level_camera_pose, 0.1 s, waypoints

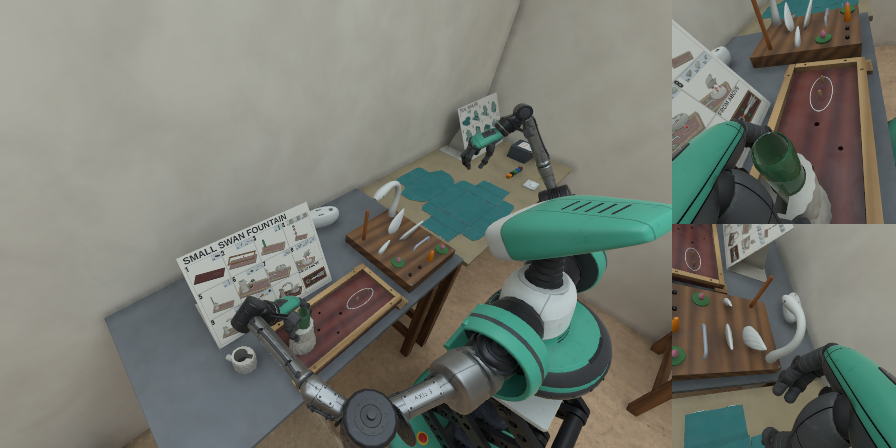R 532 615 1017, 1 100 0, -100 1 -5, 31, tips 15 23 125, 23 69 125, 6 70 125, -10 40 66, -21 39 60. L -63 818 473, 32 94 -9, -29 0 -96, 58, tips 15 -10 124, 24 -85 126, 6 -83 125, -10 -43 56, -21 -39 53. Base. Camera 889, 3 67 74, 100 -4 0
R633654504501600500400501495031t500500500i500500500m500500500r500500500l500500500 L484705368532594491471500404058t500500500i500500500m500500500r500500500l500500500 B500500500

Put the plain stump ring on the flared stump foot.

R633654504500600500400500495032l500500499 L484705368532594491471500404069t500508500i500493500m500493500r500501502l501500500
